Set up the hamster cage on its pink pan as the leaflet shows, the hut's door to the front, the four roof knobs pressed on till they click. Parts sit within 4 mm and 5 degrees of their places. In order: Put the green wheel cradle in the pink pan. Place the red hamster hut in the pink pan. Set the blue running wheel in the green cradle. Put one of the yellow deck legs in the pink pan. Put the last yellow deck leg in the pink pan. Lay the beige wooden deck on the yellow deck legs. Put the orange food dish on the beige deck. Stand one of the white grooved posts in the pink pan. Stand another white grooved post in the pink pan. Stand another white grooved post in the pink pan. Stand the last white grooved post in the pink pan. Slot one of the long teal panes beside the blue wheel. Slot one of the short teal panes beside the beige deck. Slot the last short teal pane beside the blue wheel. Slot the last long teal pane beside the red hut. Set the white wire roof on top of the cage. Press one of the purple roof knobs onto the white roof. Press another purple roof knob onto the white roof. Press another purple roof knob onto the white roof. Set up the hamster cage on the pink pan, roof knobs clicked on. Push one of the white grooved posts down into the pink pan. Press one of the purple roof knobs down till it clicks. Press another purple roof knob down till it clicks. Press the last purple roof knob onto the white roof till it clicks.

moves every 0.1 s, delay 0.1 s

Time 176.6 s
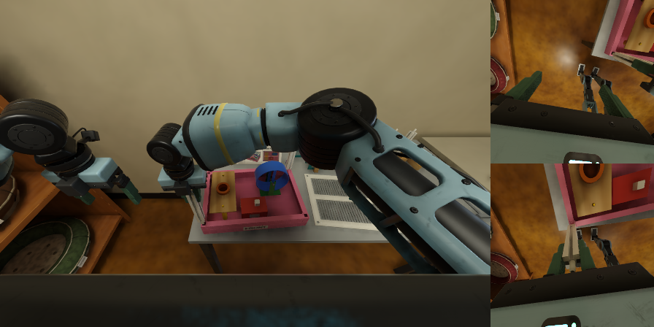C545 R458610323501600502600499509024e531536306 L415589310501600502600499501110e357542258 E500545

hold
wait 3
R501500500
hold
hold
R500499500
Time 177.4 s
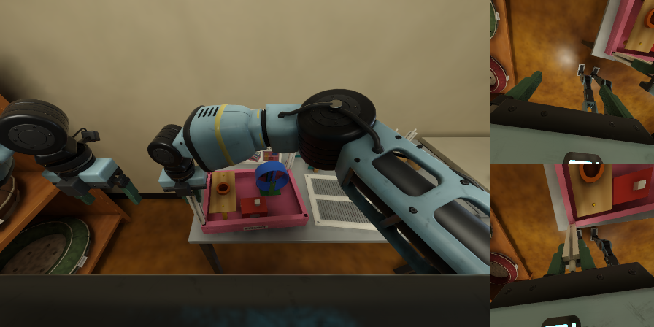C545 R459610323501600502600499509024e531536306 L415589310501600502600499501110e357542258 E500545

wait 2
R501501500
R502503501500501501500
R501505501
R501505501
R500505500
